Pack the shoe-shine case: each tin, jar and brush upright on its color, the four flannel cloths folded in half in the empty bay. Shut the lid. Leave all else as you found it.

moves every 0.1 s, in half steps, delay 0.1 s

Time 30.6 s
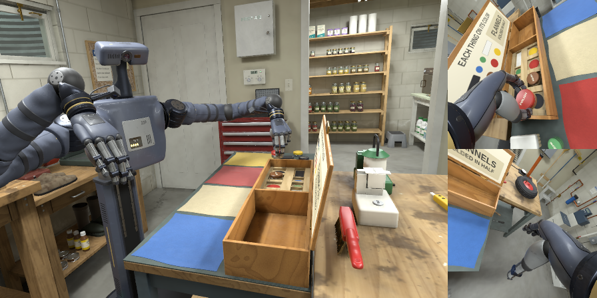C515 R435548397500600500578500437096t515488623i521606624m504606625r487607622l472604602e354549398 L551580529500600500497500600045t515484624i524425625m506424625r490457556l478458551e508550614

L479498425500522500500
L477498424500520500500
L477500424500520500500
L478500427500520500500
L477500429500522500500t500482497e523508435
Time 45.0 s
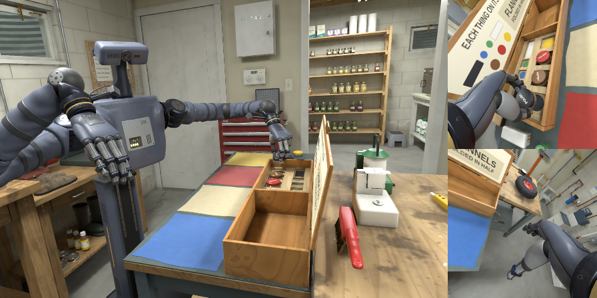C515 R435548397500600500578500437096t515488623i521606624m504606625r487607622l472604602e354549398 L553587531500600501463499593045t515484624i524424625m507423626r490458556l478458551e503545620

L500520500
hold
hold
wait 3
L499500502
L499502502
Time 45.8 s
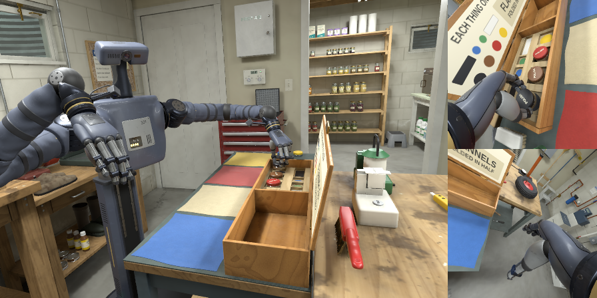C515 R435548397500600500578500437096t515488623i521606624m504606625r487607622l472604602e354549398 L553592531500600500463500593045t515484624i524424625m507423626r490458556l478458551e503546620

L500504500
L500506500
L500510500
L500512500
L500510500
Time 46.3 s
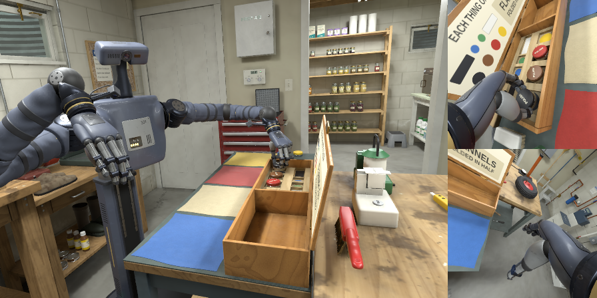C515 R435548397500600500578500437096t515488623i521606624m504606625r487607622l472604602e354549398 L553594531500600500463500593045t515484624i524424625m507423626r490458556l478458551e503547620

L499510502
L499510502
L500508500
L500506500
hold
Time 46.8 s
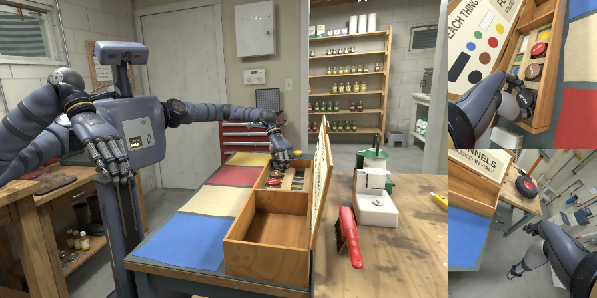C515 R435548397500600500578500437096t515488623i521606624m504606625r487607622l472604602e354549398 L553596531500600500463500593045t515484624i524424625m507423626r490458556l478458551e502547620

hold
L498500499
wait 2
Lt502485498i499507499m500508498r500499500
Lt501494499i500503499m500504499
Lt500501500i500499500m500499500r500501500
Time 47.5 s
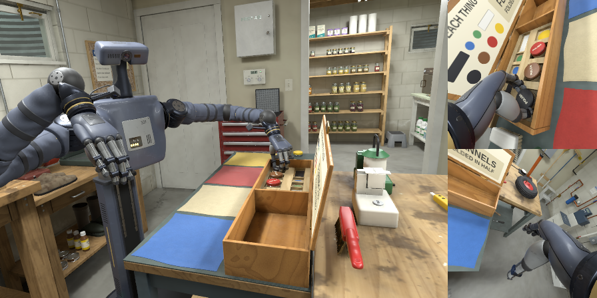C515 R435548397500600500578500437096t515488623i521606624m504606625r487607622l472604602e354549398 L552597531500600500463500593046t516484624i524424625m507423626r490457556l478458551e502547620

Lt499502500i500498500m500498500r500501500
Lt499503500i500497500m500497500
Li500497500m500497500
Lm500498500
Lr500502502l500501501
Lt500499500r500501506l501502505
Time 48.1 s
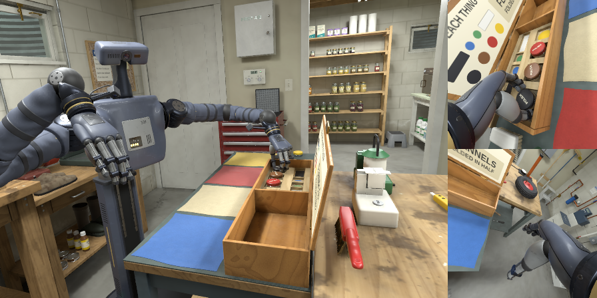C515 R435548397500600500578500437096t515488623i521606624m504606625r487607622l472604602e354549398 L552597531500600500463500593053t515488624i524420625m507419626r490459556l478459551e502547620

Lr500501505l500501504
Lr500500504l501501506
Lr500500502
L499486502r500500502l501501504
L499470502r500500502l500500502
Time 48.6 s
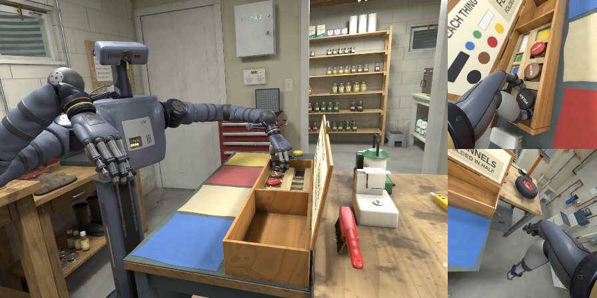C515 R435548397500600500578500437096t515488623i521606624m504606625r487607622l472604602e354549398 L552596531500600501463500593052t515487624i524420625m507419626r490460563l479461558e502547621

L500460500r500500502
L500460500r500500502l500500501
L500474500r500500502
hold
hold
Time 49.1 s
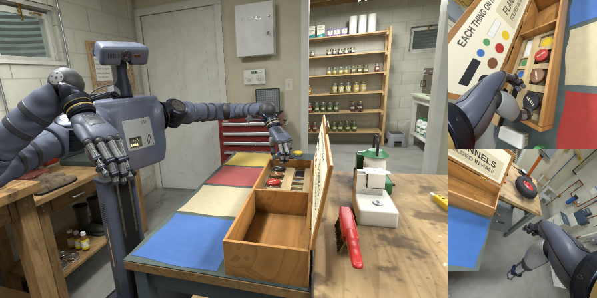C515 R435548397500600500578500437096t515488623i521606624m504606625r487607622l472604602e354549398 L552588531500600500463500593052t515487624i524420625m507419626r490460566l479461560e503545621

L503492506t500502500i500497500m500498500
L506484514t500508500i500492500m500492500
L511476526
L516474538497498501500
L524482549497492501500
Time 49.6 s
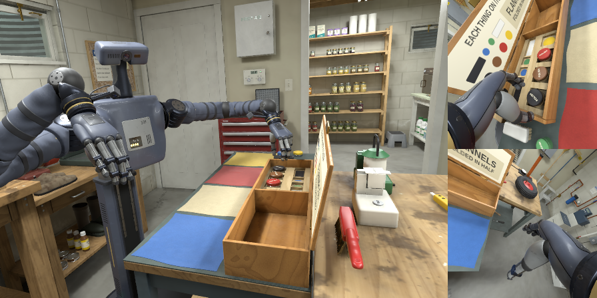C515 R435548397500600500578500437096t515488623i521606624m504606625r487607622l472604602e354549398 L554584535500600500463500593066t515493624i524413625m507412626r490460566l479461560e502544622

L530492559500484500500
L532498567502480501500
L533502570500480500500
L532504572500480500500
L534502573500480500500
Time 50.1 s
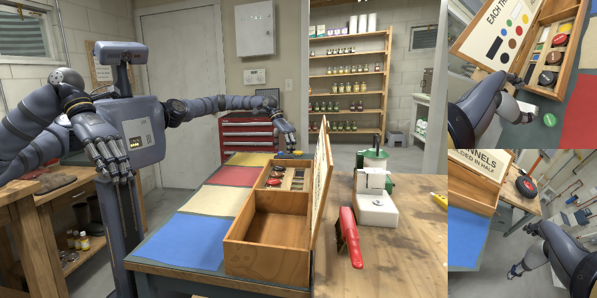C515 R435548397500600500578500437096t515488623i521606624m504606625r487607622l472604602e354549398 L563583553500600500449500586068t515494624i524412625m507411626r490460566l479461560e495534628

L535504571500480500500
L533504570500480500500
L533504570500482500500
L532502572500482500500
L532504572502480501500
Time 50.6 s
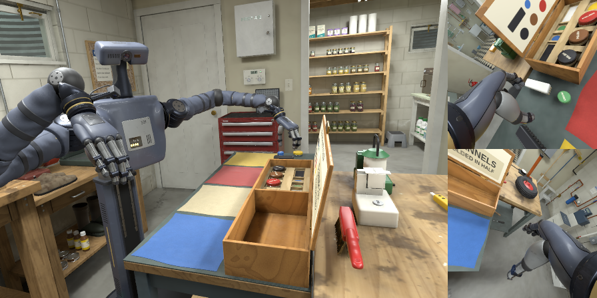C515 R435548397500600500578500437096t515488623i521606624m504606625r487607622l472604602e354549398 L573584574500600499432500574068t515494624i524412625m507411626r490460566l479461560e490527632

L533504570502480501500
L535504571501480498500
L535502571501480498500
L533502570500480500500
L533504570500482500500
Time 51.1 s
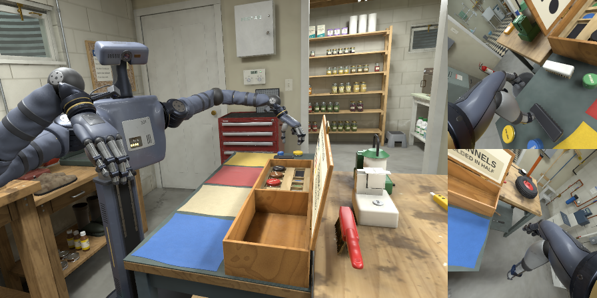C515 R435548397500600500578500437096t515488623i521606624m504606625r487607622l472604602e354549398 L582585594500600499419500559068t515494624i524412625m507411626r490460566l479461560e489526632

L533504570500482500500
L532504572500480500500
L533502570503480499500
L533502570503480499500
L532506567500478500500
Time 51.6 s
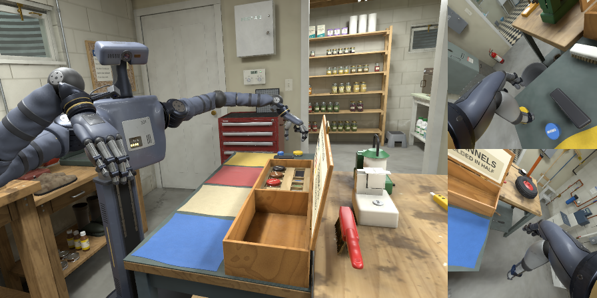C515 R435548397500600500578500437096t515488623i521606624m504606625r487607622l472604602e354549398 L591586614500600499410500543068t515494624i524412625m507411626r490460566l479461560e492531630

L530512562500476500500
L526530553502484501500
L520546543501494498500
L512554524501498498500
L504552509
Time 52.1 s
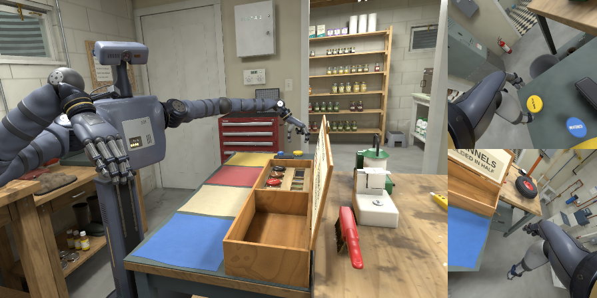C515 R435548397500600500578500437096t515488623i521606624m504606625r487607622l472604602e354549398 L598595626500600499405500532068t515494624i524412625m507411626r490460566l479461560e498540626

L499540502
L498526499
L500512500
L500506500
hold
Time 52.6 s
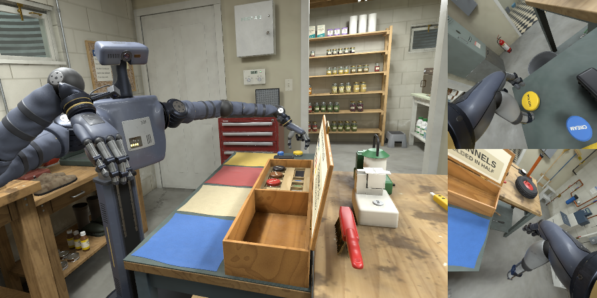C515 R435548397500600500578500437096t515488623i521606624m504606625r487607622l472604602e354549398 L598602627500600499405500532068t515494624i524412625m507411626r490460566l479461560e499542625

hold
hold
hold
L500498500
L501498498
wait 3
L497512501
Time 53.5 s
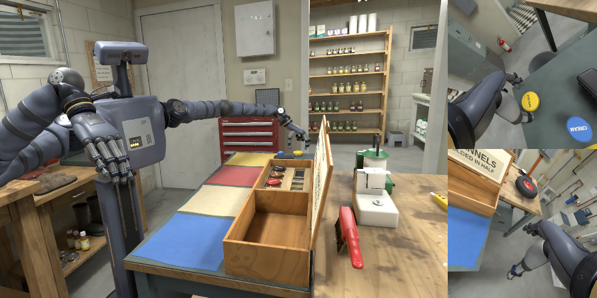C515 R435548397500600500578500437096t515488623i521606624m504606625r487607622l472604602e354549398 L598602626500600499405500532068t515494624i524412625m507411626r490460566l479461560e499542625

L497526501
L498532499502500501500
L498530499
L499518502
hold
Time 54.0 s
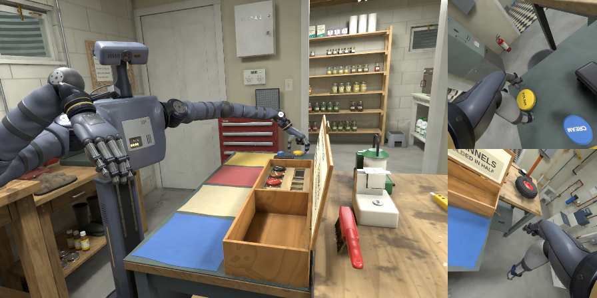C515 R435548397500600500578500437096t515488623i521606624m504606625r487607622l472604602e354549398 L597608626499600500405499532068t515494624i524412625m507411626r490460566l479461560e499544624

hold
hold
Lt500495500i500505500m500504500
Lt500487500i500512500m500512500
Li500512500m500512500
Lt500499500i500503500m500504500
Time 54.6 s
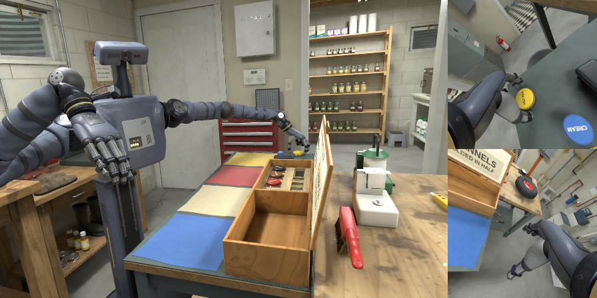C515 R435548397500600500578500437096t515488623i521606624m504606625r487607622l472604602e354549398 L597609627500600500405499532059t515490625i524417625m507416626r490460566l479461560e499544624

Lt500497500i499501500m500501499r500500499l500500499
Lt500490499i499503500m499503499r500500497l500500497
Lt501482497i499509499m499508498l501500497
Lr500500497
Lt501483497i499511499m500510498r500500497l501499497
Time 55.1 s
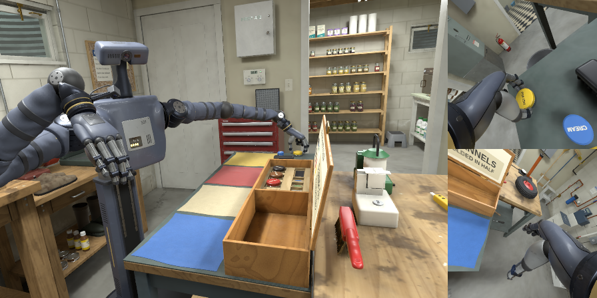C515 R435548397500600500578500437096t515488623i521606624m504606625r487607622l472604602e354549398 L597609627500600500405499532046t515482624i523422625m506422625r490460563l479461557e499544624

Li499511498
Lm500510498r500500497
Lr500499497l500500498
hold
L498498499i499509499r500499497l500500498
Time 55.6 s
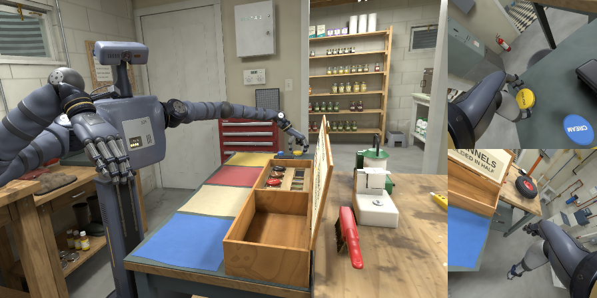C515 R435548397500600500578500437096t515488623i521606624m504606625r487607622l472604602e354549398 L597609627500600500405499532045t515483624i523424625m506423625r490459559l479460553e499544624

L498488499
L500478500500502500500
L500462500500504500500r500499499l500499499
L500448500500504500500
L499436502500504500500
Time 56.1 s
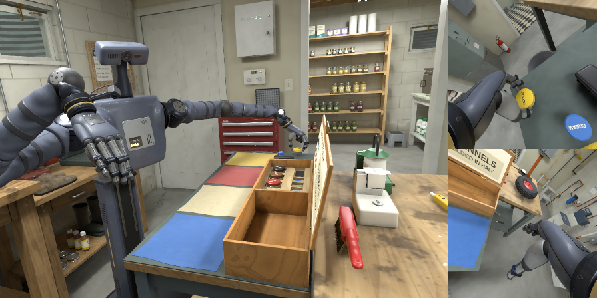C515 R435548397500600500578500437096t515488623i521606624m504606625r487607622l472604602e354549398 L597602627499600500406499534045t515483624i523424625m506423625r490459557l478459552e499542625

L499426497500506500500r499499499l500499499
L493426487500506500500
L488432476500508500500
L481446458500510500500
L477464442500512500500
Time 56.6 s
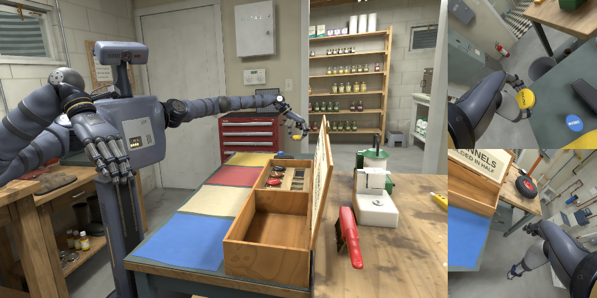C515 R435548397500600500578500437096t515488623i521606624m504606625r487607622l472604602e354549398 L595583621500600500409500541045t515483624i523424625m506423625r490458556l478458551e495535628

L472484433500512500500e477472517
L470496429498510499500e477480517
L471500428497510501500e483484511
L470498429499510502500
L470500429500510500500
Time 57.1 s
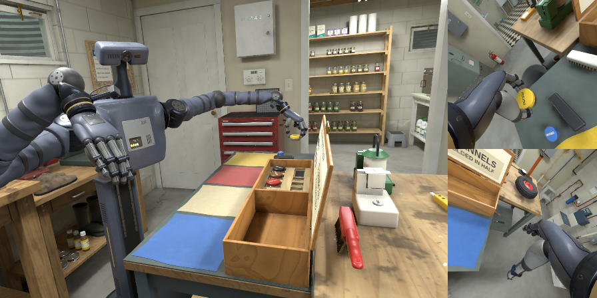C515 R435548397500600500578500437096t515488623i521606624m504606625r487607622l472604602e354549398 L587581602500600501413499550045t515483624i523424625m506423625r490458556l478458551e490529632

L470498429498510499500
L470498429499510502500
L472498430500510500500
L471500428500510500500
L470498429500510500500
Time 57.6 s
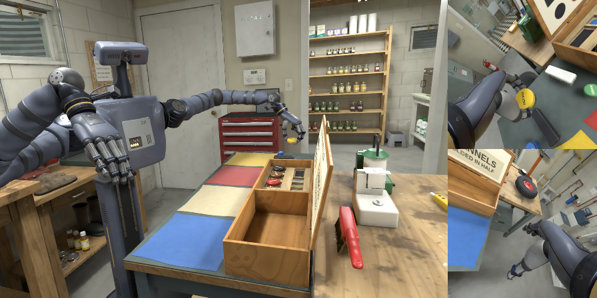C515 R435548397500600500578500437096t515488623i521606624m504606625r487607622l472604602e354549398 L579580582500600501418500558045t515483624i523424625m506423625r490458556l478458551e489527632

L470498429497510501500
L471498428497508501500
L470500429500508500500
L472500430500510500500
L472500430500510500500
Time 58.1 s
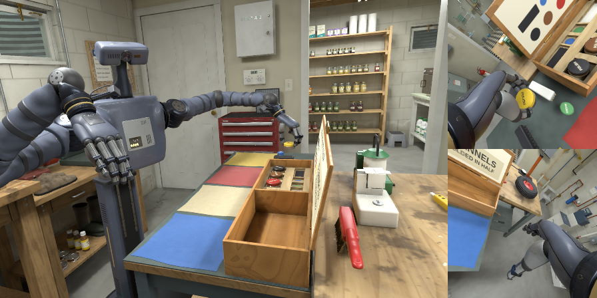C515 R435548397500600500578500437096t515488623i521606624m504606625r487607622l472604602e354549398 L571580565500600500423500564045t515483624i523424625m506423625r490458556l478458551e491529631

L471498428500510500500
L471498428500510500500
L470498429500510500500
L470498429498510499500
L470500429499510502500
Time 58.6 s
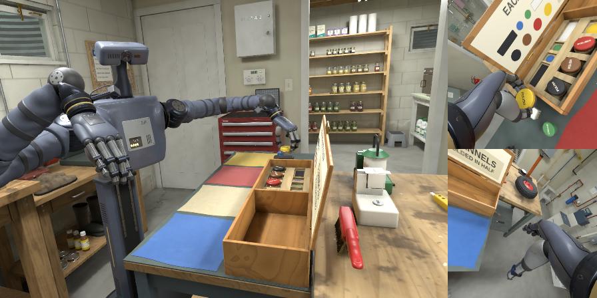C515 R435548397500600500578500437096t515488623i521606624m504606625r487607622l472604602e354549398 L563580545500600500429500571045t515483624i523424625m506423625r490458556l478458551e498538626

L470498429499510502500
L471498428500510500500
L471500428500510500500
L470500429500510500500
L470500429500510500500
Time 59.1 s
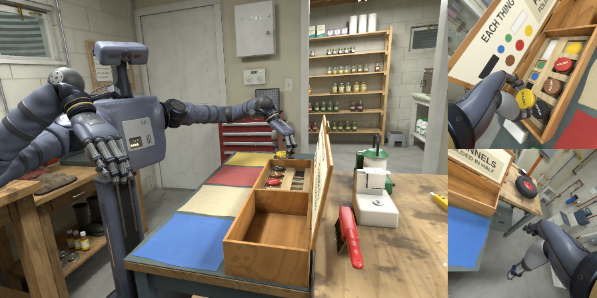C515 R435548397500600500578500437096t515488623i521606624m504606625r487607622l472604602e354549398 L554580523500600500437500578045t515483624i523424625m506423625r490458556l478458551e508551613

L470498429500510500500
L470498429500508500500t500483497m501508498r500499500
L470500429500508500500
L470500429498510499500
L472498430498510499500
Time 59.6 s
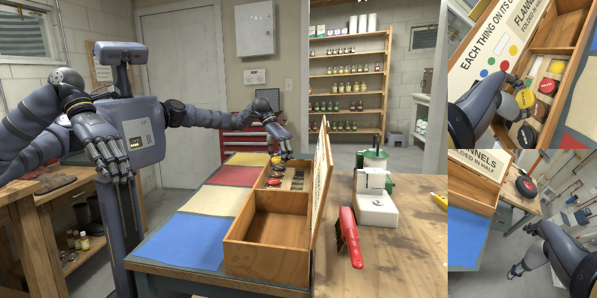C515 R435548397500600500578500437096t515488623i521606624m504606625r487607622l472604602e354549398 L547580505500600500443500582045t514483624i524424625m507423625r490457556l478458551e514558600

L470498429500510500500e520510438
L470498429500510500500
L470500429500510500500
L470502429500510500500
L472506430498510499500
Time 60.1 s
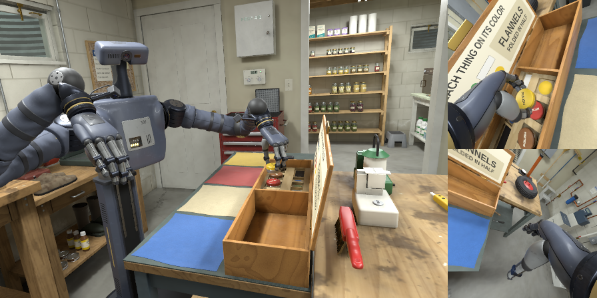C515 R435548397500600500578500437096t515488623i521606624m504606625r487607622l472604602e354549398 L538580484500600500452500588045t514483624i524424625m507422625r490457556l478458551e519563579

L473516436498510499500
L482530457
L491540479
L497536494500500500500
L498526499
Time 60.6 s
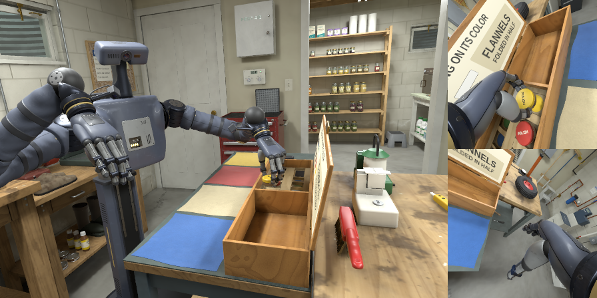C515 R435548397500600500578500437096t515488623i521606624m504606625r487607622l472604602e354549398 L534588473500600500456500590045t514483624i524424625m507422625r490457556l478458551e518567571

Lt502483497i499510498m500509498
L500502500
L500500500
hold
hold
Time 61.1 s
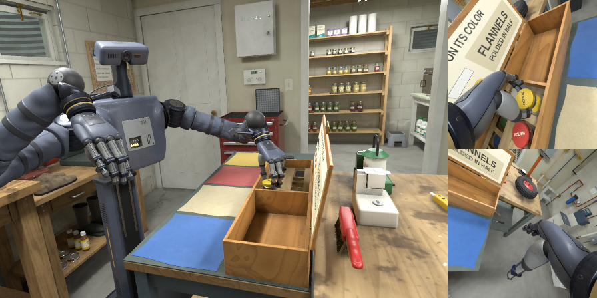C515 R435548397500600500578500437096t515488623i521606624m504606625r487607622l472604602e354549398 L534590473500600500457500590045t515483624i524424625m507423625r490457556l478458551e518568571

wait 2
L500502500
L499504502
L499506502
L500508500
L500510500
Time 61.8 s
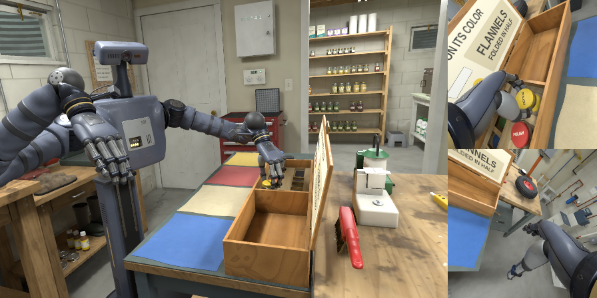C515 R435548397500600500578500437096t515488623i521606624m504606625r487607622l472604602e354549398 L534591474500600500457500590045t515483624i524424625m507423625r490457556l478458551e518569571

L500512500t503482497
L499512502
L499510502
L500510500
L500510500
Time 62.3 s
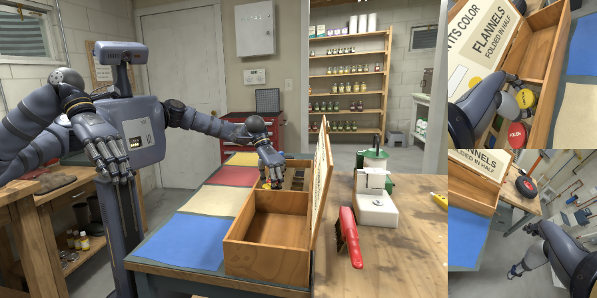C515 R435548397500600500578500437096t515488623i521606624m504606625r487607622l472604602e354549398 L534594474500600500456500590045t516483624i524424625m507423625r490457556l478458551e517570572

L499510502
L499510502
L500508500
L500504500
L500502500
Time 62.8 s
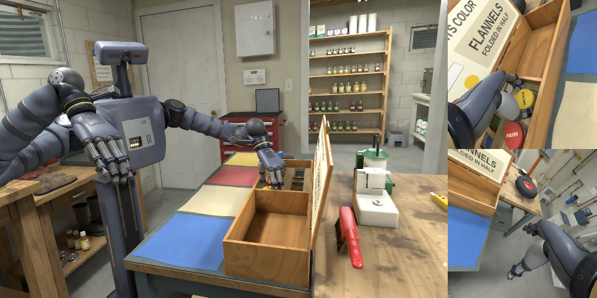C515 R435548397500600500578500437096t515488623i521606624m504606625r487607622l472604602e354549398 L534597474500600500457500590045t516483624i524424625m507423625r490457556l478458551e517571573

hold
hold
Lt500483497m500508498
Lt500492499i499504499m500504499
Lt500501500i500499500m500499500
Lt500502500i500498500m500498500
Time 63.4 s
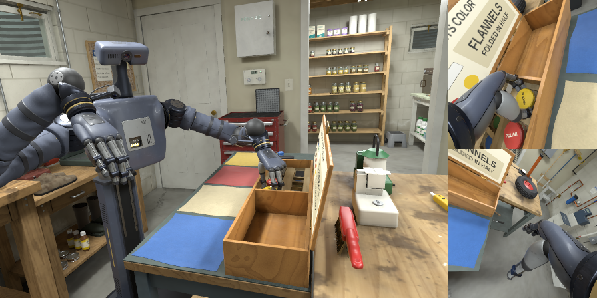C515 R435548397500600500578500437096t515488623i521606624m504606625r487607622l472604602e354549398 L534597474500600500457500590047t516484625i524423625m507422625r490457556l478458551e517571573

Lt500502500i500497500m500497500
Lt500502500
Li500498500
Li500498500
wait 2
L498490499
L498480499i501498500
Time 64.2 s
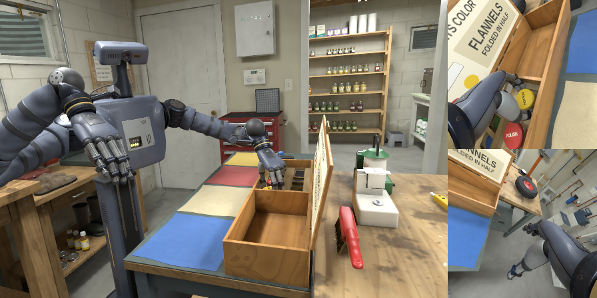C515 R435548397500600500578500437096t515488623i521606624m504606625r487607622l472604602e354549398 L534597474500600500456500590052t516487625i524420625m507419625r490457556l478458551e517571573

L500464500
L499452502
L502442510i499500500r500501502l500501501
L506440523i499501500r500502506l501502505
L510458544502492501500t499500500r500501504l500502504
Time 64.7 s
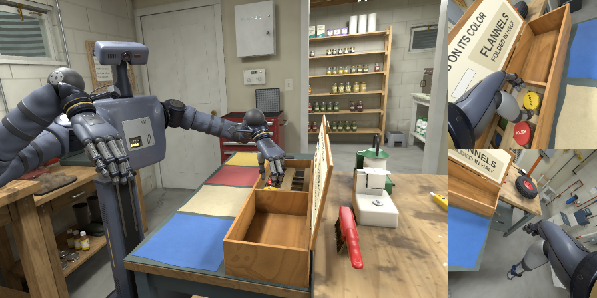C515 R435548397500600500578500437096t515488623i521606624m504606625r487607622l472604602e354549398 L534585475500600500457500590053t516487625i524419625m507419625r490457557l478459551e519565572

L514478559502482501500r500503504l501502504e501480548
L514494567500480500500r500502504l501501504
L514500571499482502500
L516502572499484502500
L516502572500484500500r500500502l500500502
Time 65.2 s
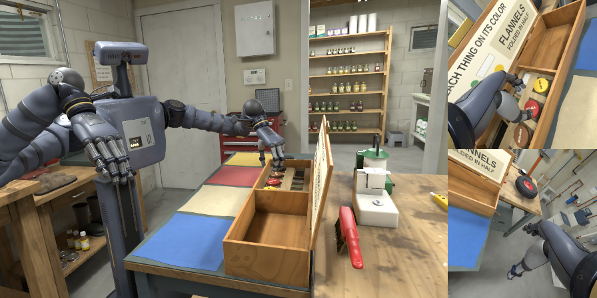C515 R435548397500600500578500437096t515488623i521606624m504606625r487607622l472604602e354549398 L538580492500600500443500582053t515487625i524420625m507419625r490461564l479461558e517562589

L516504572502484501500
L516504572502484501500r500499501
L516504572500482500500r500499501
L516502572500482500500
L516502572502484501500
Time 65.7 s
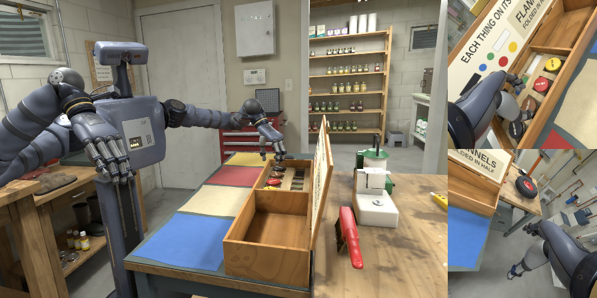C515 R435548397500600500578500437096t515488623i521606624m504606625r487607622l472604602e354549398 L542581510500600500432500573053t515487625i524420625m507419625r490460566l479461560e512557604

L517502570500484500500
L515504569500484500500
L516502572500484500500
L516502572500482500500
L516502572502482501500
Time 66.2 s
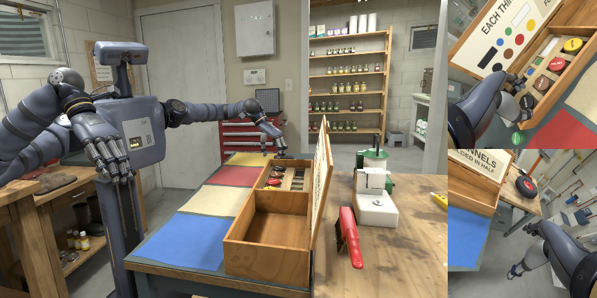C515 R435548397500600500578500437096t515488623i521606624m504606625r487607622l472604602e354549398 L546582530500600500421500562053t515487625i524420625m507419625r490460566l479461560e502544622

L516504572502484501500
L516504572500484500500
L514504571500480500500
L514508567500480500500e462456520
L514524559500486500500
